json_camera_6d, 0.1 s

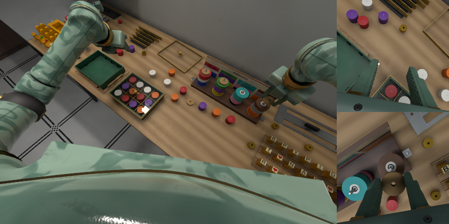R 380 -49 492, 17 33 93, 55 75 -37, 35. L -199 -270 559, 9 -16 98, 99 13 -7, 47. Base. Camera 568, 0 -43 -90
{"right": {"position": [0.380, -0.049, 0.492], "rotation": [0.817, -0.573, 0.059, 0.552, 0.749, -0.367], "gripper": 0.035}, "left": {"position": [-0.199, -0.270, 0.559], "rotation": [0.113, -0.980, -0.166, 0.989, 0.126, -0.071], "gripper": 0.047}, "base": [0.000, 0.000, 0.000]}

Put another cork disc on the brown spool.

{"right": {"position": [0.372, -0.043, 0.491], "rotation": [0.728, -0.677, 0.109, 0.669, 0.667, -0.328], "gripper": 0.033}, "left": {"position": [-0.199, -0.270, 0.559], "rotation": [0.113, -0.980, -0.166, 0.989, 0.126, -0.070], "gripper": 0.047}, "base": [0.000, 0.000, 0.000]}
